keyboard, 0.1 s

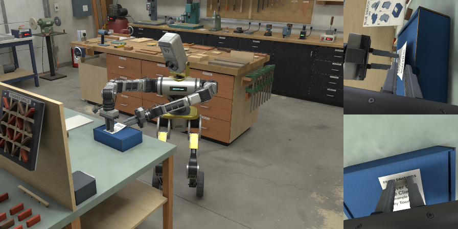R -344 765 1667, 0 100 -1, -78 1 62, 23. L -265 758 1734, -90 21 -39, 19 98 8, 13. Base. Camera 1650, 0 37 93, 100 -1 0

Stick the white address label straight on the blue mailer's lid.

R> r5 L> d14 r8 w6 z11
